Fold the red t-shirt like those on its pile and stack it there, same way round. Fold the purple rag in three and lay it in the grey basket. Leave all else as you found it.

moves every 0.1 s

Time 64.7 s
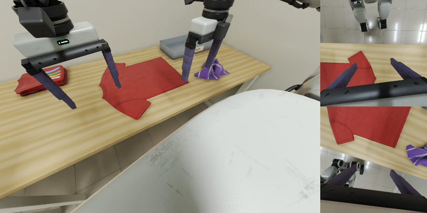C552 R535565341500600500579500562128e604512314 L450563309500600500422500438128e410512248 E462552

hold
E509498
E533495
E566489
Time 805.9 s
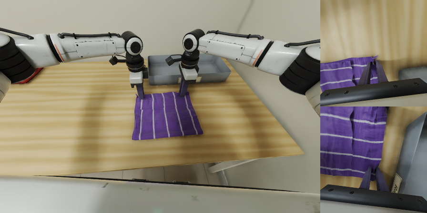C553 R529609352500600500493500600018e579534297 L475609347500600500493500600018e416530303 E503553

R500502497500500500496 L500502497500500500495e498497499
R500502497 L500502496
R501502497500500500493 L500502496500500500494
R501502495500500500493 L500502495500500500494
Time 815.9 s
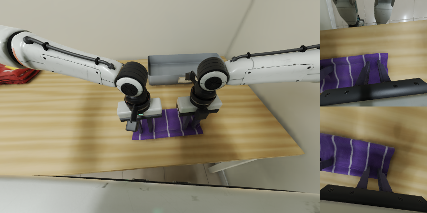C553 R530608303500600500599500512027e601524287 L484608299500600500401500488027e412520300 E503553

L500500500
R500500500500500500513 L500500500500500500513
hold
R500500500500500500513 L500500500500500500513
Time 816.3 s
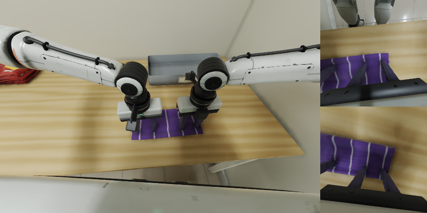C553 R530608303500600500599500512054e601524287 L484608299500600500401500488054e412520300 E503553

hold
R500500500500500500514 L500500500500500500514
hold
R501500500500500500514 L500500500500500500514
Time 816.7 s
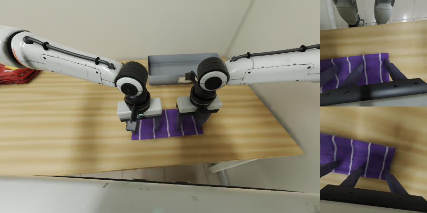C553 R530608303500600500599500512081e601524287 L484608299500600500401500488081e412520300 E503553

hold
R500501500500500500513 L500500500500500500513
hold
R500500500500500500514 L500500500500500500514
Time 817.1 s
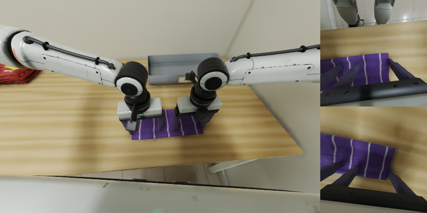C553 R530608303500600500599500512108e601524287 L484608299500600500401500488108e412520300 E503553

hold
hold
hold
R500495500 L500495500
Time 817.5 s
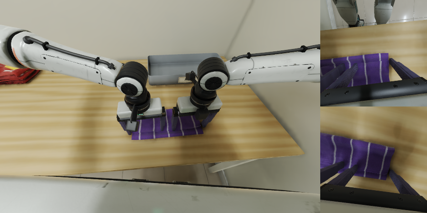C553 R530608303500600500599500512122e601524286 L484608299500600500401500488122e412520300 E503553

R500490500 L500490500
R500489501 L500489501
R500490501500500500476 L499490501500500500476
R501490504 L498490504500501500500
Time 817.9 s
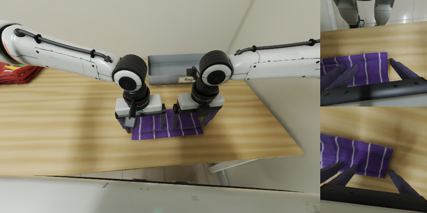C553 R530604303500600500599500512122e602522286 L484604299500600500401500487122e411518300 E503553

R503490507500501500460 L496490506500501500460
R505492510500501500460 L494492509500501500460
R506494511500501500460 L493494511500501500460
R505497511500501500500 L493497510500501501460
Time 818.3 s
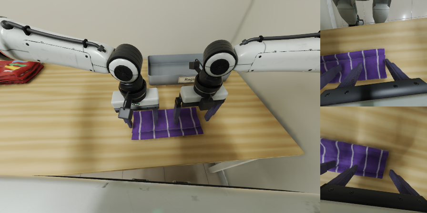C553 R532600307500600500599500511122e603521285 L482600303500600500401501489082e408517298 E503553

R505500510500501500500 L493499509500501501460
R505501509500501500500 L493501508500501500460
R504502508500501500460 L494502507500501500460e495499498
R502501505500501500460 L497502504500501500473
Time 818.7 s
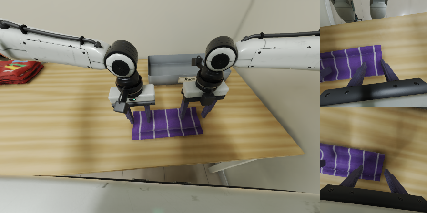C553 R534600311500600499600500509082e603522285 L479601306500600500400500491044e406517297 E503553

R501501502501501500460 L499500502
R500500500501500500460
R500500499500500500471
hold
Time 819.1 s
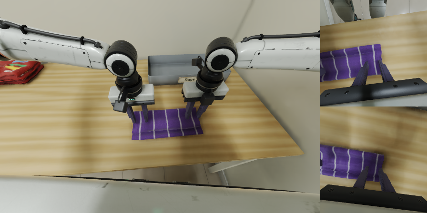C553 R534601312500600500600500509038e603522285 L478601307500600500400500491038e406517297 E503553

hold
R500504500 L500505500
R500509500 L500510500500500500503
R500511500 L500511500
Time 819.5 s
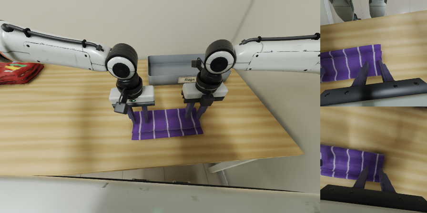C553 R534603312500600500600500508038e603523285 L478603307500600500400500491038e406518298 E503553

R500510500 L500510500
R500509499e498501501 L500510500
R500509499 L501509500
R500509500 L500509500
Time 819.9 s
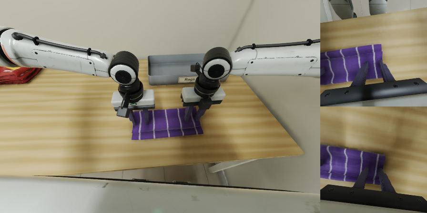C553 R534606311500600500600500508038e603524285 L478606307500600500400500491041e406520298 E503553

R499509500500500500497 L500508500500500500494
L501505500
R498502500500500500490 L502502500500500500490
R497502500 L503502500500500500493
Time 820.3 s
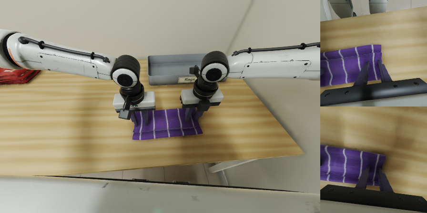C553 R534608312500600500600500508029e602525286 L479609307500600500400500491032e407521299 E503553

R496502500500500501495 L504502500500500500490
R496502500 L504502500500500499495
R496502499500499500493 L504502500499500499497
R496502499 L503502501
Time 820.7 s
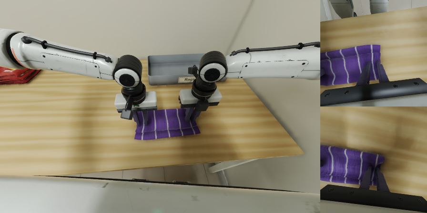C553 R532608312500600500600500509018e601525287 L480609307500600500400500491022e408521300 E503553

R496502499499500501496 L503502501500500500490
R496502499 L504502500
R496502499500500500493 L504502500500500500494
R495502499500500500493 L504502500500500499494
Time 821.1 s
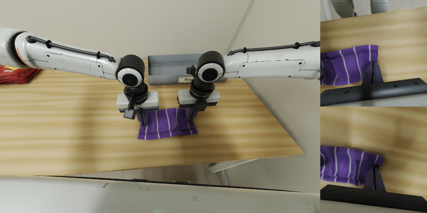C553 R531608312500600500600500508004e600525287 L482609307499600500400499491003e410521300 E503553

R495502499500500501495 L505502500500500499495
hold
hold
R499502500
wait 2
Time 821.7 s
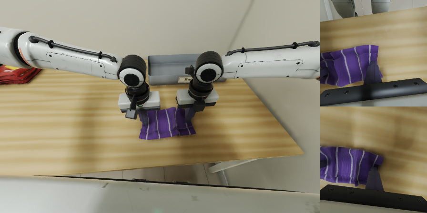C553 R530608312500600500600500508000e600525288 L483609307500600500400500491000e411522300 E503553

R504502500 L496502500
R509502500 L491502500e491496496
R511502500 L488502499e490497495
R511502500 L489502499
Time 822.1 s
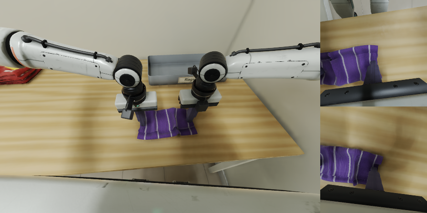C553 R533608312499600501600501508000e602525286 L480609307500600500400501491000e408521299 E503553

R510502501499500499500 L490502499
R510502501 L490502499
R509502500 L491502499
R508502500 L492502500
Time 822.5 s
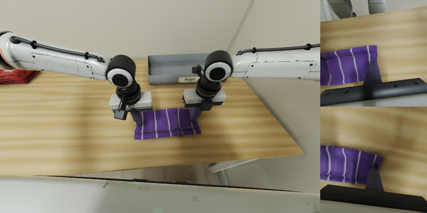C553 R536608312500600500600500508000e605525284 L477608307501600500400501491000e404521297 E503553

R507502500 L493502500
R506502500 L494502500
R505502500 L495502499
R505502500 L495502499
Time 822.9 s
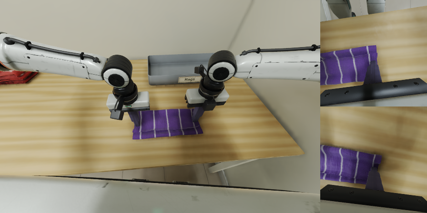C553 R538608312500600500600500508000e606525283 L474608307501600500400501491000e402521296 E503553

hold
R502502500 L497502500
R502500500 L498500500
R501498500500500500510 L499498500500500501510
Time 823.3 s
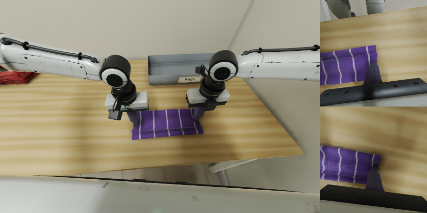C553 R539608312500600500600500508000e607525283 L473608306500600500400500491000e401521296 E503553

R500495500500500500509 L500495500500500501509
R499491500500500500514 L502491500500500500514
R497490500e497492501 L503490501
R496492499500500500516 L504491501500500500526
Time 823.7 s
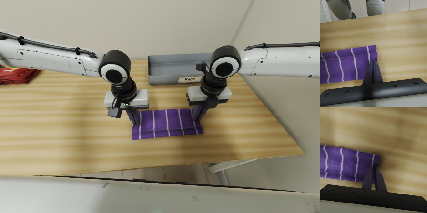C553 R539605312500600500600500508009e607524282 L474605306500600500400500491010e402519296 E503553

R494496499 L506495500
R492499499500500500524 L508499500500500500528
R491500500 L509501501
R491501500500500500512 L510501501500500500540
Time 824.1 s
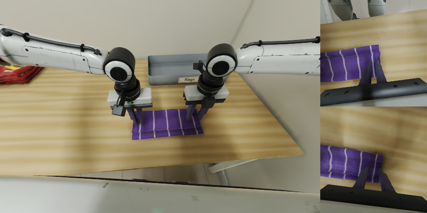C553 R536604312500600500600500508038e604523284 L477604307500600500400500491025e405519297 E503553

R493501499 L508501500
R495501500 L506502500
R497502500
R499503500 L501502501
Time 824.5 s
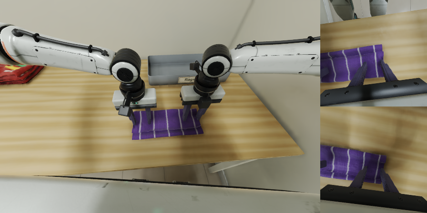C553 R533605312500600500600500508050e602523286 L480605307500600500400500491050e408519299 E503553

hold
hold
hold
R500504499 L500504500
R500508499500500499500 L500508500
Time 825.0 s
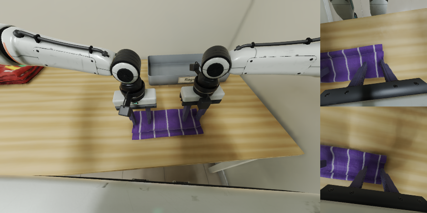C553 R533606311500600500600500508050e602524286 L480606307500600500400500491050e408520299 E503553

R500508499 L500509500
R500506500 L500508499
R500505500 L500506499
R500504500 L500504500
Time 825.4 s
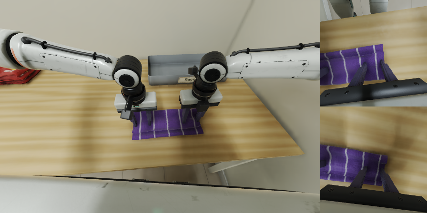C553 R533609311501600500600499508050e602525286 L480609307500600500400500491050e408521299 E503553

R500503500
L500503500499500500500
R500503500500500500494 L500503500499500500494
hold
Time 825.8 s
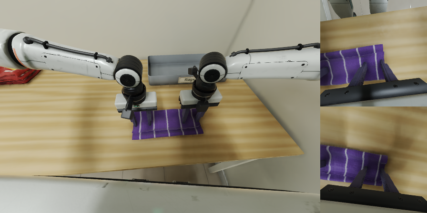C553 R533609311501600500600499508050e602525287 L480609307499600500400499492050e408522300 E503553

hold
hold
hold
hold
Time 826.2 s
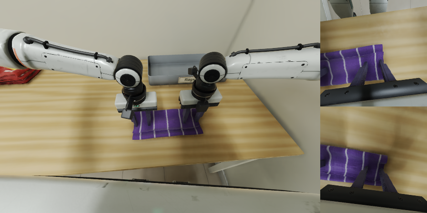C553 R533609311501600501600499508045e602525287 L480609307499600500400499492044e408522300 E503553

R500503500499500501495 L500503500500500500495
hold
R499503500500500500494 L501503500500500499494
R498503500
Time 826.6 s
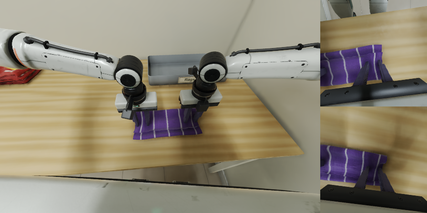C553 R533609311501600500600499508034e601525287 L480609307499600500400499492034e408521300 E503553

R498503500500500501497 L502503500500500500497
R498503500499500501500
R497503500 L503503500
hold
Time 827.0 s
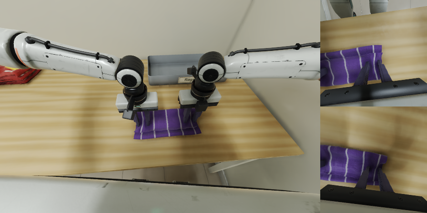C553 R532609312501600500600499508032e601525287 L481609307499600501400499492031e409521300 E503553

L501503500499500499500
hold
hold
R500503499500500501494 L501503500500500500495
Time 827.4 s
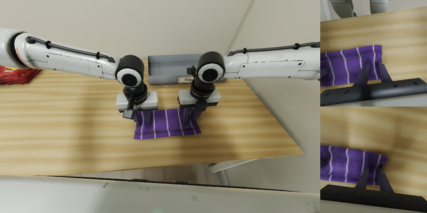C553 R532609312501600500600499508032e601525287 L481609307499600500400499492031e409522300 E503553

R499503499
hold
hold
hold
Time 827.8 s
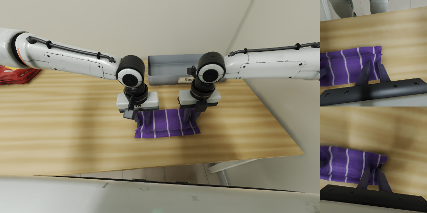C553 R532609311501600500600499508026e601525287 L481609307499600500400499492027e410522300 E503553

hold
R499503500499500500496 L500503500500500499495
L501503500
R498503499500500501494 L501503500500500500495
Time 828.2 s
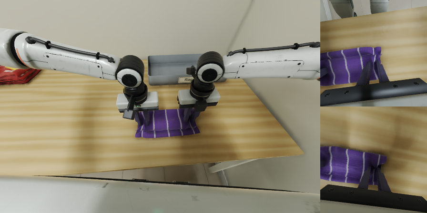C553 R532609312501600500600499508022e600525287 L481609307500600500400500492022e409522300 E503553

R498503499 L502504500
R498503499500500500497 L501503500499500500495e504499501
L502503500
R497503500499500500493 L502503500500500500493
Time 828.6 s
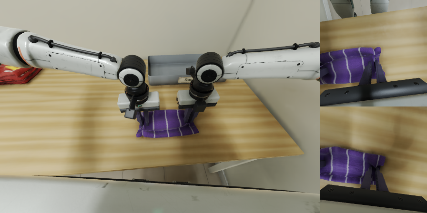C553 R531609311501600501600499508014e600525288 L482609307499600500400499492014e411521300 E503553

R497503500499500501493 L503503500500500500493
R498503499 L501503500
L501503500
L501503500
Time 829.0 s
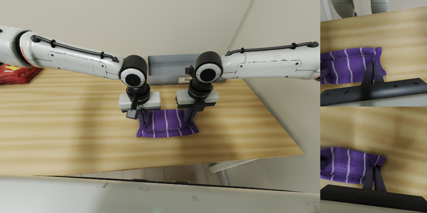C553 R530608311500600500600500508006e599525288 L483609307499600500400499492005e412521301 E503553

R499503499
hold
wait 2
R499501499 L501500500500499499500
R499499499500499501500 L501498500500499498500
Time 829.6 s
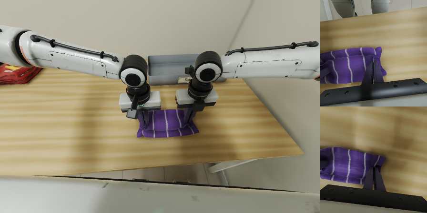C553 R530608311500600500600500508005e599525288 L483608307500600500400500491004e412521301 E503553

R499497499 L501496500500500498500
R500494499499500502495 L501493500500501498500
R499492500 L501492500500500498500
R499491501500500502500 L501491500500500498500
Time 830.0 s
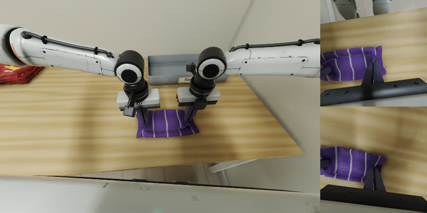C553 R529605311498600499600502509002e600525287 L483606307503600500400503491004e409520300 E503553

R498490500500500503500 L502490500500500498500
R498489500500500503500e504493496 L502489500500500498500
R498489500500500502500 L502489501500500498495
R498489500499500502500 L501489501501500497500
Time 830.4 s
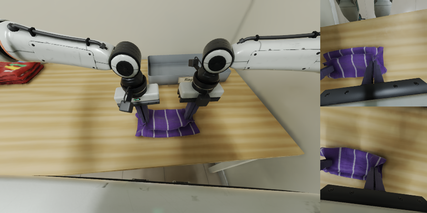C553 R528600311494600499599506509002e602522285 L484601307506600500401506491004e408519298 E503553

R499489501 L501489501
R499489501500500502500 L501489501500500499500
R499490501 L501489501
R499490501500500501500 L501489501500500499500
